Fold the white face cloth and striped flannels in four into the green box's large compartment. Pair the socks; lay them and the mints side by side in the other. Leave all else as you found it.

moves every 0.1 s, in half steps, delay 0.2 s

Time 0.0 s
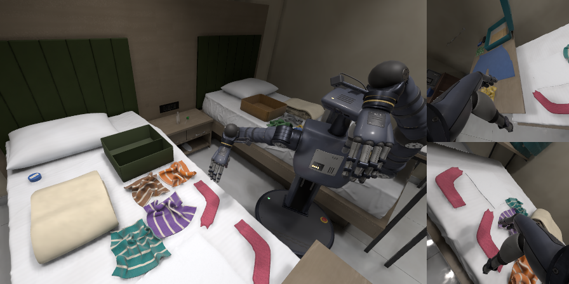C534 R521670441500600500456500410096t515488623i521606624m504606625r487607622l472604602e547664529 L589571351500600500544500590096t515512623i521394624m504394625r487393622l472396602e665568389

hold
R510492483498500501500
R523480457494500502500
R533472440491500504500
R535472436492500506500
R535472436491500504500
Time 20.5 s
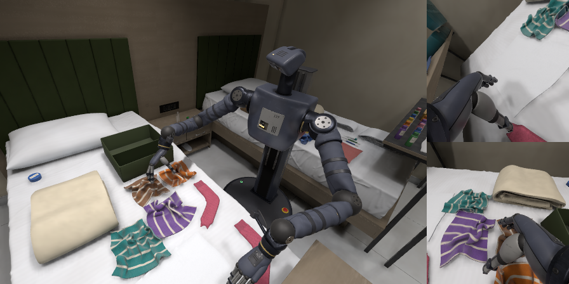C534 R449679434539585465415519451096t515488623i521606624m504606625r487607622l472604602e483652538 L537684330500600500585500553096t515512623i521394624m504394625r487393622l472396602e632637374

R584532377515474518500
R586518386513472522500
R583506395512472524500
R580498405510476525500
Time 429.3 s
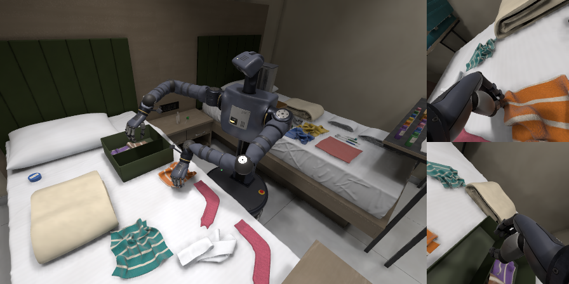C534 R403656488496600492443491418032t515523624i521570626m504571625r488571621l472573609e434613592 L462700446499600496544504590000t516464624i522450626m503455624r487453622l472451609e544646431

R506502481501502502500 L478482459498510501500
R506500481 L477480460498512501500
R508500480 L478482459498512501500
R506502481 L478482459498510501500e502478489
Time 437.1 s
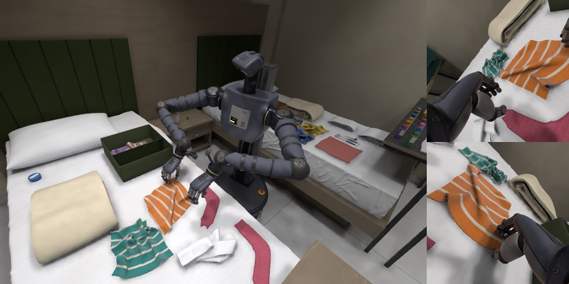C534 R455705459499600498437498422032t515523624i521570626m504571625r488571621l472573609e428635545 L493679408502599489588504547032t515477624i521430625m504430625r488429622l473428609e593626404

hold
hold
Rt500504500i500495500m500496500r500497500l500496500
R500502500m500495500r500496500l500495500
Rt500505500i500494500r500496500l500495500
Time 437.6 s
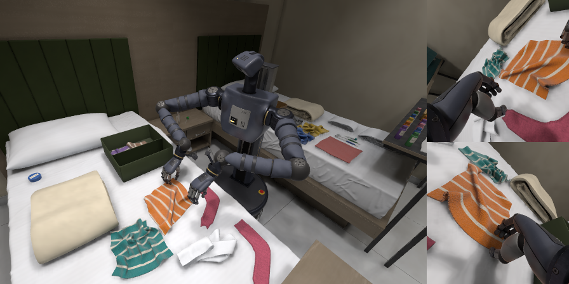C534 R455706459499600498437498422032t515523624i521570626m504570625r488571621l472573609e428634544 L494679408502599489588504547032t515477624i521430625m504430625r488429622l473428609e593626404

Rt500504500i500494500m500495500r500496500l500495500
Rt500504500i500494500m500495500r500496500l500495500
Rt500504500i500493499m500495500r500496500l500495500
Rt500504500i500492499m500495500r500496500l500495500
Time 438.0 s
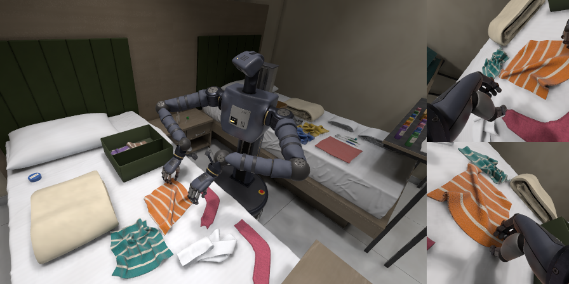C534 R455706459498600498437497422022t515528624i521564626m504565625r488565621l472566609e428634544 L494679408502599489588504547032t515477624i521430625m504430625r488429622l473428609e593626404

Rt500505500i500493499m500495500r500496500l500495500
Rt500505500i500494500m500494500r500496500l501495500
Rt500506500i500494500m500494500r500496500l501495500
Rt500506500i500494500m500493500r500496500l500495500
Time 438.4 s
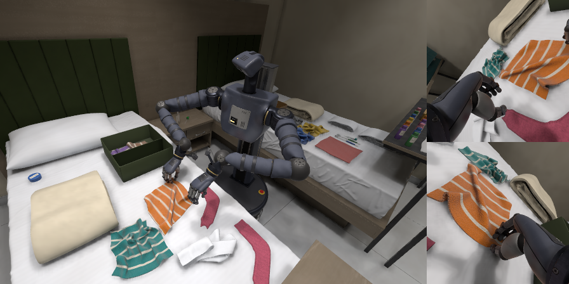C534 R455706459498600498437497422012t515531625i521557626m504561626r488560621l472560609e428634544 L494679408502599489588504547032t515477624i521430625m504430625r488429622l473428609e593626404

Rt500507499i500494499m500493499r500496500l500495500
Rt499507499i500494498m500492498r500496500l500495500
Rt499503499m500492498r500496500l500495500
Rm500493499r500496500
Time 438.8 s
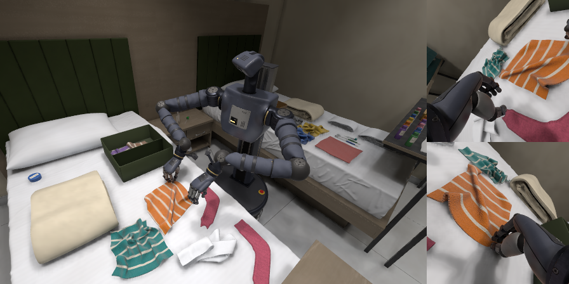C534 R455706459498600498437497422004t516535625i521552626m504555627r488556621l472553609e428634544 L494679408502599489588504547032t515477624i521430625m504430625r488429622l473428609e593626404

Rt500511497m501498499r500493500
Rt502527490i498487495m501495496
Rt505540480i498480490m501491494
Rt506543476i498476488m501489494
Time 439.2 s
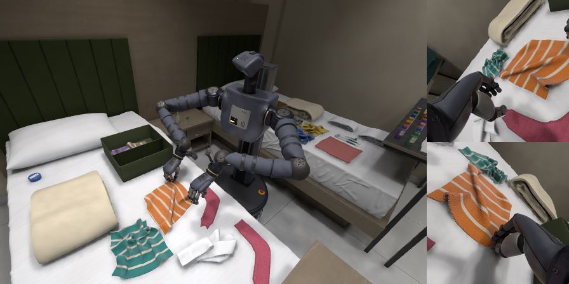C534 R455706459499600498437497422001t516535625i521551626m504551626r488549622l472549609e428634544 L494679408502599489588504547032t515477624i521430625m504430625r488429622l473428609e593626404

Rm501489494
Rt506542476
hold
hold
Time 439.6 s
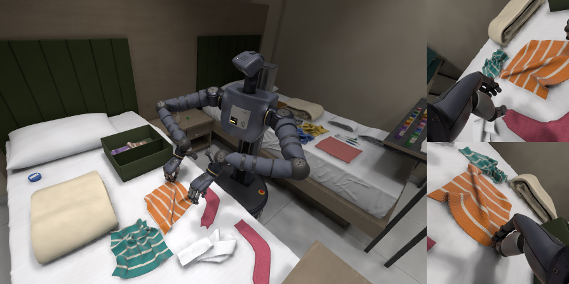C534 R455706459499600498437498422000t516538625i521551626m505551625r488547621l472549609e428634544 L494679408502599489588504547032t515477624i521430625m504430625r488429622l473428609e593626404

hold
Rt505542476i497474487m501487494
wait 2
Rt506535479m504487493
hold
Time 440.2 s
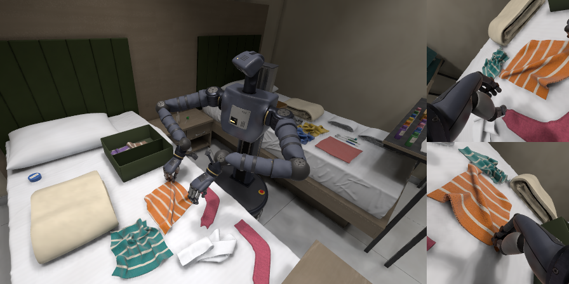C534 R455706459499600498437498422000t515547622i522548625m501550625r488547621l472549609e428634544 L494679408502599489588504547032t515477624i521430625m504430625r488429622l473428609e593626404

hold
R498496501
R497490502m504486493
R497486502
R500482503
R500480503498500501500
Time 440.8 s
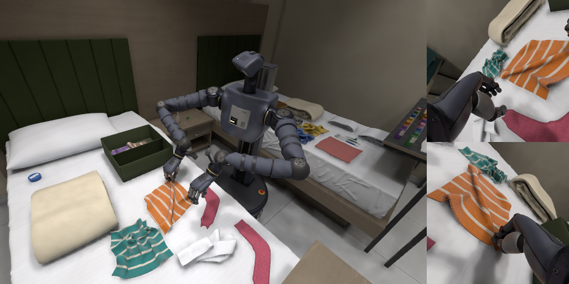C534 R455705459499600498437498422000t514548622i522548625m501550626r488547621l472549609e428634544 L493679408502599489588504547032t515477624i521430625m504430625r488429622l473428609e593626404

R497482502
R497482502
R498484501
R500490500
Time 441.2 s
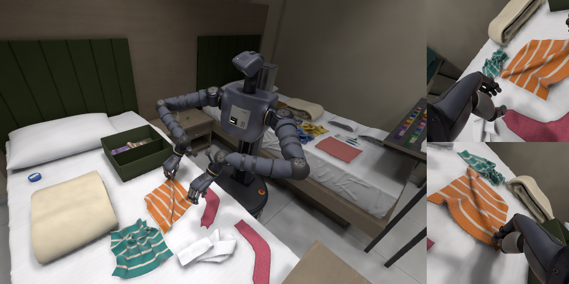C534 R455702460498600498437497422000t514548622i522548625m502550626r488547621l472549609e427632546 L494679408502599489588504547032t515477624i521430625m504430625r488429622l473428609e593626404

hold
hold
hold
hold
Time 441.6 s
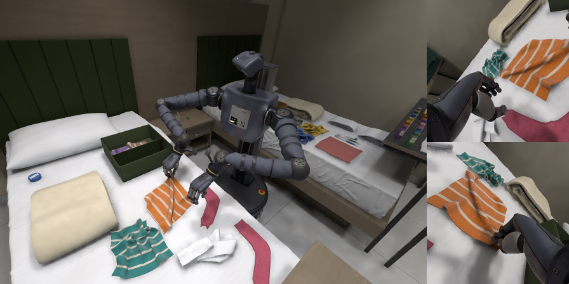C534 R454699460498600498437497422000t514548622i522549625m502550627r488547621l472549609e427631546 L493679408502599489588504547032t515477624i521430625m504430625r488429622l473428609e593626404

R496490505501500502500 L497508510502496499500
R493480510502500503500 L491516519503492500500
R490474514501500504500 L487518524503490500500
R490474514501502504500 L488518525501488502500
R489476512502502503500 L490518524501488502500
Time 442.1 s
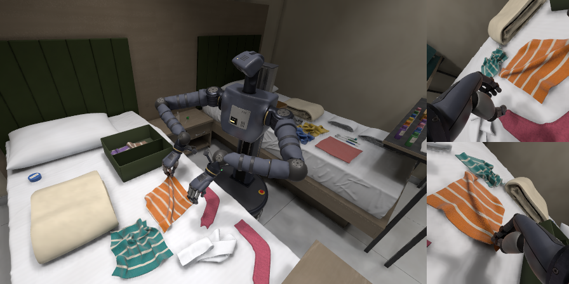C534 R453696461496600498437496422000t514548622i522549625m502550627r488547621l472549609e427630547 L492681411502599490586503551032t515477624i521430625m504430625r488429622l473428609e591627405

R491476511503500505500 L490518524504490502500
R491474511503500505500 L489518522503490500500
R492474513502502503500 L489518522503488500500
R489476512502502503500e497480507 L489518522501488502500
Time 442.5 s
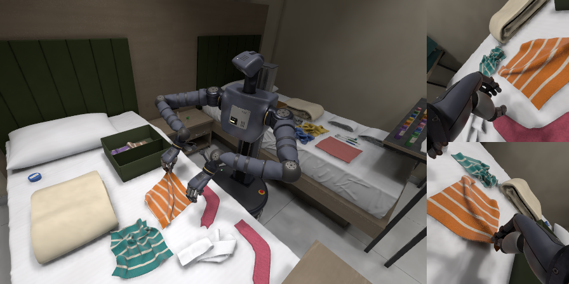C534 R451691464493600500437495423000t514548622i522549625m502550627r488547621l472549609e426627550 L490685416502600492582503558032t515477624i521430625m504430625r488429622l473428609e586631406

R489478512502502503500 L489518522501490502500
R496486508 L495510513
R500494503501500502500 L499502506
hold
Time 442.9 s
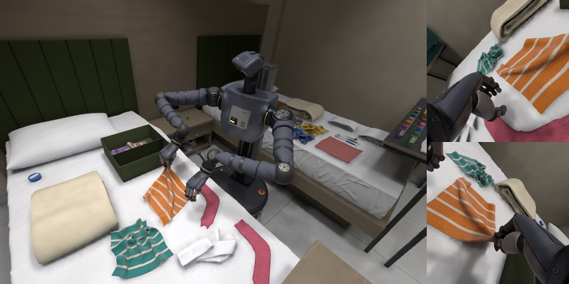C534 R449686467491600501436495424000t514548622i522549625m502550627r488547621l472549609e425623552 L488689421502600494577503564032t515477624i521430625m504430625r488429622l473428609e581635408

hold
hold
R502500499502500503500 L495510513503496500500
R502500499505498507500 L491518529503490500500
R502500499506498508500 L488522535501490502500e472518512
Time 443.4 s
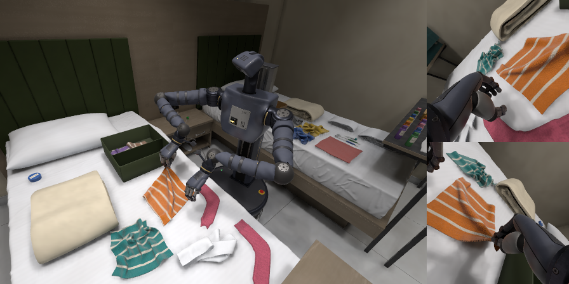C534 R449685467490599502436495423000t514548622i522549625m502550627r488547621l472549609e425623552 L488689421502600494577503564032t515477624i521430625m504430625r488429622l473428609e581635408

R500500500507498507500 L488522535501490502500e472514512
R502500499507500507500 L490522534501490502500
R502500499506500508500 L489522532502490503500
R502500499506498508500 L489522532502490503500
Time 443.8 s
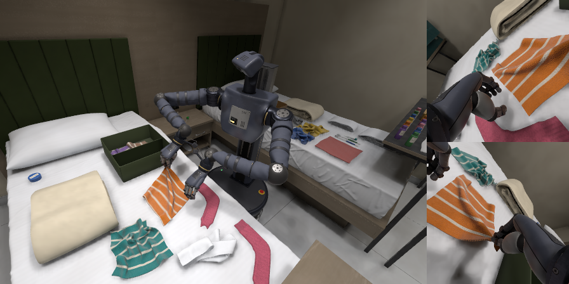C534 R449686467486599505437495423000t514548622i522549625m502550627r488547621l472549609e426623549 L486693427501600495573503569032t515477624i521430625m504430625r488429622l473428609e575639410

R502500499506498508500 L490522534503490500500
R502500499506500508500 L490522534503490500500
R500500500506500508500 L490520531501490502500
L494514519
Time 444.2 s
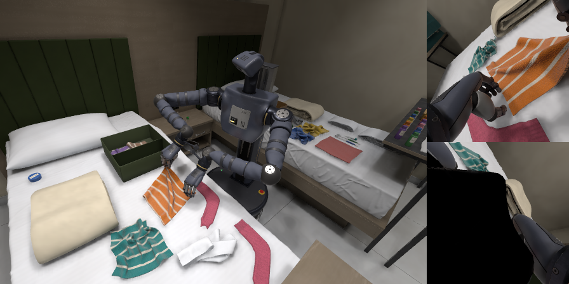C534 R449686467480597510438495422000t514548622i522549625m502551627r488547621l472549609e426623545 L483697434500600497567503574032t515477624i521430625m504430625r488429622l473428609e570644414

R500500500
hold
hold
L500508500
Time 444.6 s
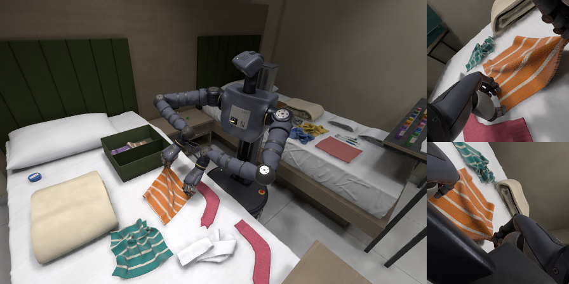C534 R449686467476596513438495421000t514548622i522548625m502551627r488547621l472549609e426623543 L481701439499600498563502578032t515477624i521430625m504430625r488429622l473428609e567647417

L500516500
L500518500
L500512500
L500508500
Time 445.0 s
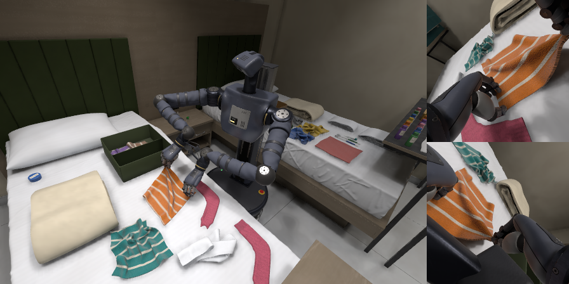C534 R449686467476596513438495421000t514548622i522549625m502551627r488547621l472549609e426623542 L481703439499600498563502578032t515477624i521430625m504430625r488429622l473428609e567648417

L500508500
L500510500e499498498
L500508500
L500504500
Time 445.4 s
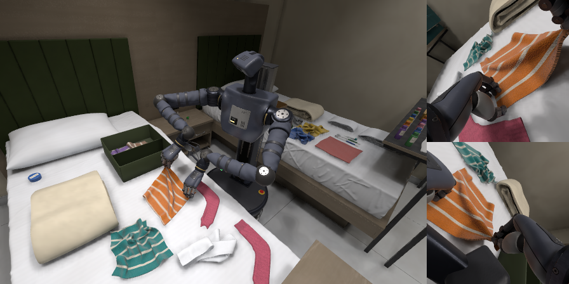C534 R449686467476596513438495421000t514548622i522549625m502551627r488547621l472549609e426623543 L481705439499600498563502578032t515477624i521430625m504430625r488429622l473428609e567649418

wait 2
Lt500495500i500504500m500505500r500505500l500505500
hold
Li500505500m500505500r500505500l500505500
Lt500495500i500505500m500506500r500506500l500505500
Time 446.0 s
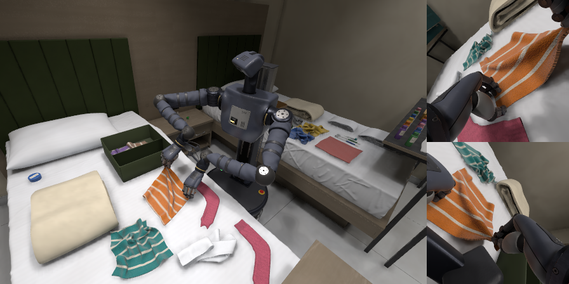C534 R449686467476596513438495421000t514548622i522549625m502551627r488547621l472549609e426623543 L481706439499600498563502578031t515476624i521430625m504431625r488430622l472429609e567648417

Lt500495500i500505500
Lt500495500i500505500m500506500r500506500l500504500
Lt500495500i500506500m500506500r500506500l500504500
Lt500495500i500506500m500506500r500506500l500504500
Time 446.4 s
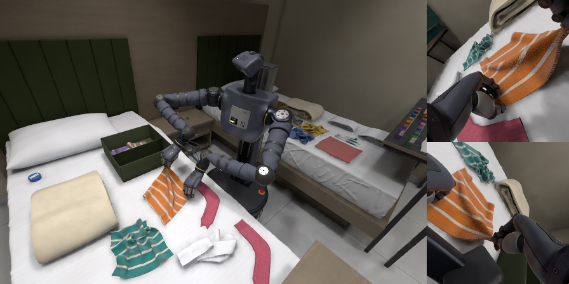C534 R449686467476596513438495422000t514548622i522549625m502551627r488547621l472549609e426623543 L481706439499600498563502578020t515471625i521435626m504437626r488438622l472435609e567648417

Lt500494500i500506500m500506500r500506500l500504500
Lt500494499i500507499m500507499r500506500l500504500
Lt500494499i500507499m500507499r500506500l500504500
Lt500494499i500507499m500507499r500506500l500504500
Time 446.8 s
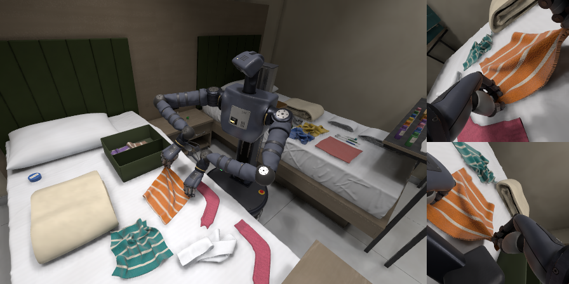C534 R449686467476596513438495422000t514548622i522549625m502551627r488547621l472549609e426623543 L481706439499600498563503578011t515467625i521441626m504443626r488444622l472440609e567648417

Li500506500m500507500l500504500
Lt501498499i500506499m501502499l500505500
Li500507498l500505500
Lt502480494i499510496m501508496l501505500
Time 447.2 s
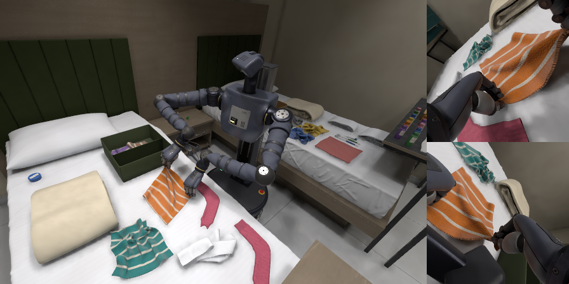C534 R449686467476596513438495422000t514548622i522549625m502551627r488547621l472549609e426623543 L481706439499600498563503578003t514465625i521446626m503448627r488451622l472445609e566648417

Lt504465485i498517492m501512494
Lt506455476i498523488m501515492
hold
R500500500 Li496523488
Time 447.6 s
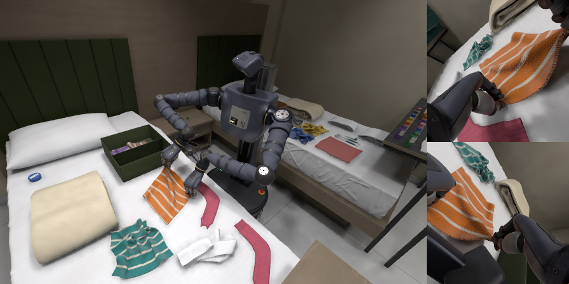C534 R449686467476596513438495422000t514548622i522549625m502551627r488547621l472549609e426623543 L481706439499600498563503578001t515464625i521448626m504449626r488453622l473451609e567648417

hold
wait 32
R500498497 L504498492499502498500
R500496497 L507490485498506497500
R502494496 L507484483495508496500
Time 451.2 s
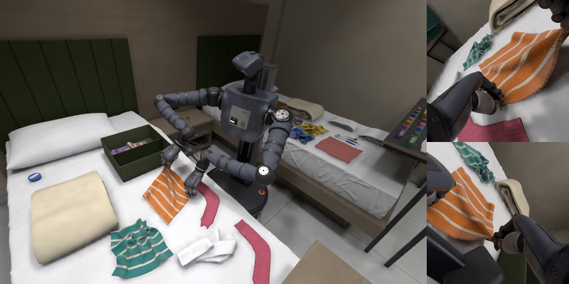C534 R449686467476596513438495422000t514548622i522549625m502551627r488547621l472549609e426623543 L481706439499600498563502578000t515463625i522448626m504449626r488453622l473452609e567648417

R502494496499498498500 L506482484495508496500
R502496496 L506484484495508496500
R499494496499500498500 L505480482495508496500
R497490490498500497500 L502470479495510496500
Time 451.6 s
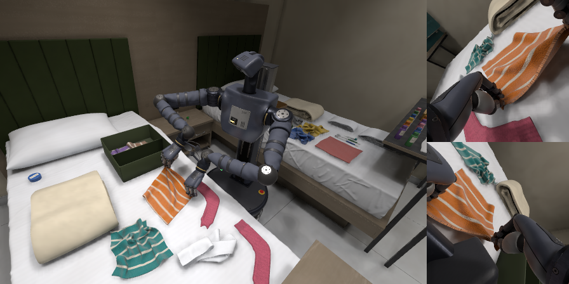C534 R449685466476596512439495421000t514548622i522549625m502551627r488547621l472549609e426623542 L483703435502600494567503574000t515463625i522448626m504449626r488453622l473452609e568646415

R496484483495500496500 L498458472494510499500
R495482482495500496500 L497454468496510501500
R495482482495498496500 L498454470497512500500e515462482
R496482481495498496500 L498452470496512501500
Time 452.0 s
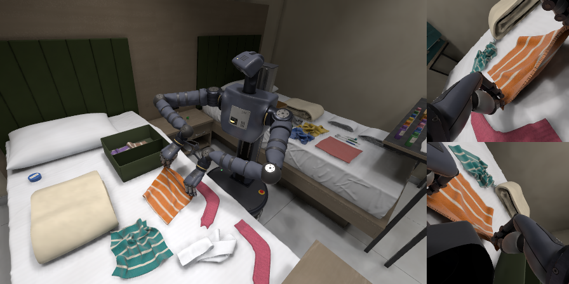C534 R449683464478597510439494421000t514548622i522549625m502551627r488547621l472549609e426622542 L483697431503600490572505569000t515463625i522448626m504449626r488453622l473452609e570641413

R496482481495498496500 L498452470494512499500
R496484481495498496500 L496452471494512499500
R495484482493498497500 L495452469496512501500
R495482482492500496500 L498452470497512500500
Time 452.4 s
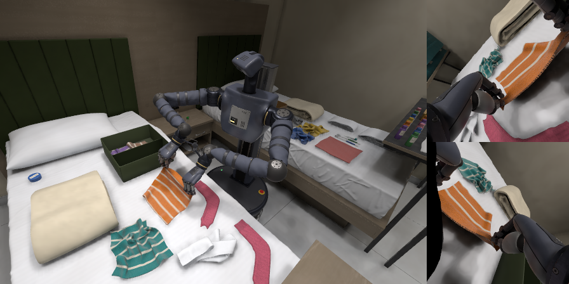C534 R448678459481598506440493420000t514548622i522549625m502551627r488547621l472549609e426621542 L482685423502599486579507562000t516462625i522448626m504449626r488453622l473452609e574633409

R493480480495500496500 L499454467497510500500
R493470473496500498500e501482487 L493454463497508502500e513468491
R489460464496500501500e502478479 L490454458498504504500
R488456459496502501500e503478476 L490454455500502503500
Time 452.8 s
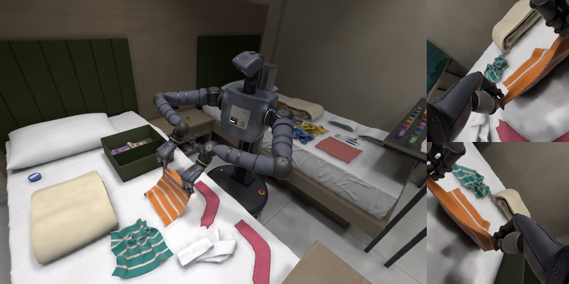C534 R447675455484599502440492420000t514549622i522549625m502551627r488547621l472549609e426620542 L482676417501599484583508555000t516462625i522448626m504450626r488453622l473452609e577627407

R488454459496502501500 L489454454500502503500
R490454461496502501500 L489454454499502506500
R490454461496502501500 L490454455
R490454461496502501500 L489454456500502503500
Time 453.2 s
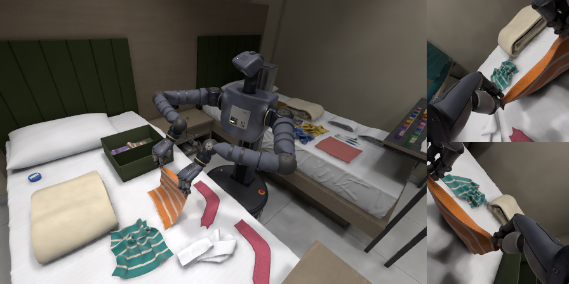C534 R444666446483599499439489421000t514549622i522549625m502551627r488547621l472549609e427615537 L479666408498599483584511553000t516462625i522448626m504450626r488453622l473452609e579621406

R488454462496502501500 L488454455499502506500
R487454460497502502500 L488454455499502506500
R488456462497502502500 L489454456498502504500
R490462468497500502500 L489462466500502503500
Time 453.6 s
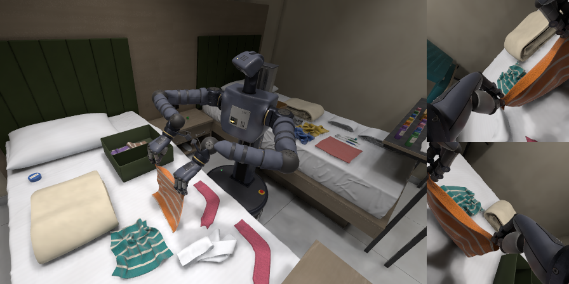C534 R442655436483598496438486423000t514549622i522549625m502551627r488547621l472549609e428612531 L476655397494598483584514552000t516462625i522447626m504450626r488453622l473452609e580617405

R488470476 L490470475
R486472480498500501500e505484489 L489472478498500501500
R485472482e504482492 L489474478
R487474482498500501500e504486492 L489472478498500501500
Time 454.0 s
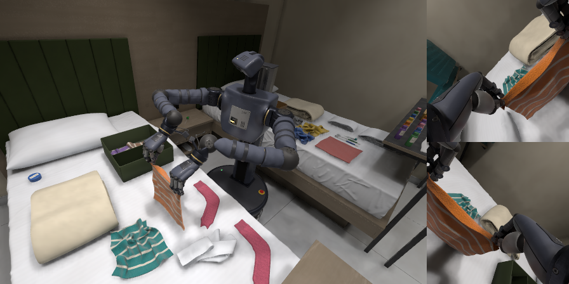C534 R439647430482598494438484423000t514549622i522549625m502551627r488547621l472549609e430609526 L473647390492598483585516551000t516462625i522447626m504450626r488453622l473452609e578614405

R488476484 L489474481500500503500
R490484490498500501500 L494484487
hold
hold
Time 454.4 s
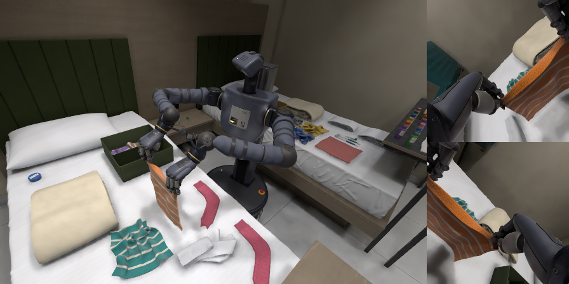C534 R436641426482598494438483423000t514549622i522549625m502551627r488547621l472549609e431605524 L471641386491598482584517551000t516462625i522447626m504450626r488453622l473452609e576612406

R501500502
hold
hold
hold
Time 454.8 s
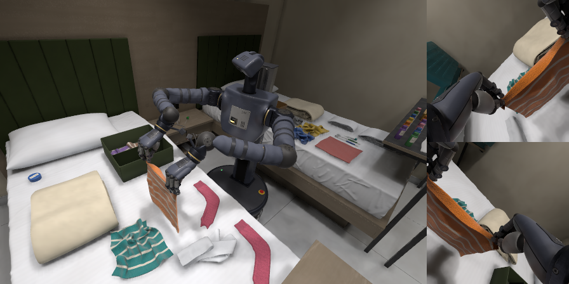C534 R436641426481598493438483423000t514549622i522549625m502551627r488547621l472549609e431605524 L471641385491598482584517551000t516462625i522447626m504450626r488453622l473452609e576612406

hold
hold
hold
hold
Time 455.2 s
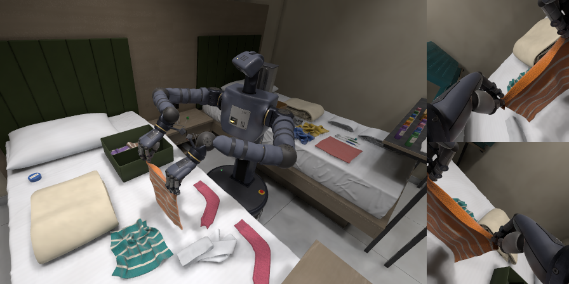C534 R436641426481598493438483423000t514549622i522549625m502551627r488547621l472549609e431605524 L471641385491598482584517551000t516462625i522447626m504450626r488453622l473452609e576612406

hold
hold
hold
hold
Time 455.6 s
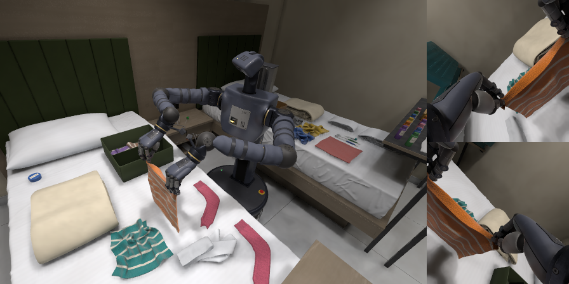C534 R436641426481598493438483423000t514549622i522549625m502551627r488547621l472549609e431605524 L471641385491598482584517551000t516462625i522447626m504450626r488453622l473452609e576612406

hold
hold
hold
hold
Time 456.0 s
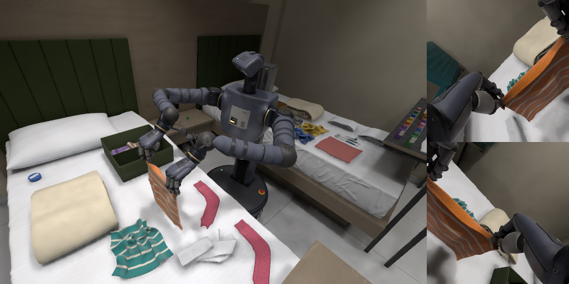C534 R436641426481598493438483423000t514549622i522549625m502551627r488547621l472549609e431605524 L471641385491598482584517551000t516462625i522447626m504450626r488453622l473452609e576612406

hold
hold
hold
hold
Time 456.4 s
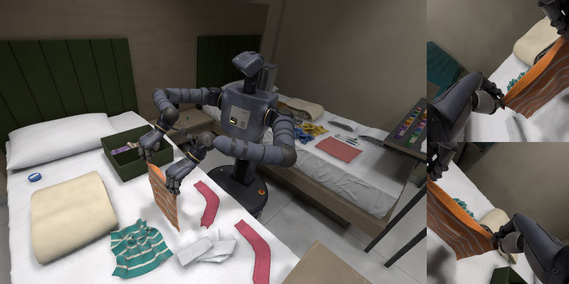C534 R436641426481598493438483423000t514549622i522549625m502551627r488547621l472549609e431605524 L471641385491598482584517551000t516462625i522447626m504450626r488453622l473452609e576612406

hold
hold
hold
hold
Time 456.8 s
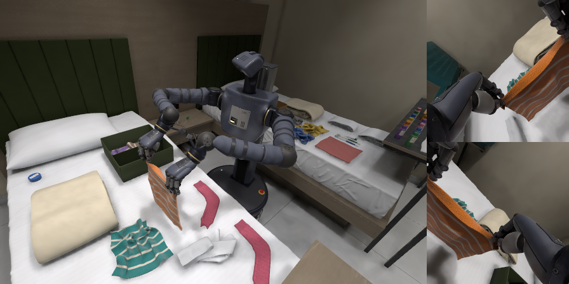C534 R436641426481598493438483423000t514549622i522549625m502551627r488547621l472549609e431605524 L471641385491598482584517551000t516462625i522447626m504450626r488453622l473452609e576612406

hold
hold
hold
hold
